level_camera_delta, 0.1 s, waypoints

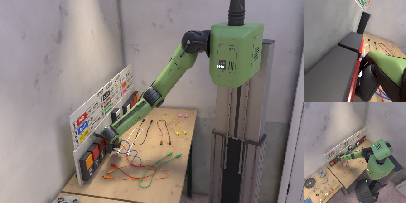R -264 837 1313, -25 96 15, 29 -7 95, 1, tips 15 35 106, 18 57 108, 7 45 63, -10 43 56. Base. Camera 877, -2 39 92, 100 4 0

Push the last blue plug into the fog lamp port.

R496500500500500500499t501509495i502490494m500500500r500500500 B500500500
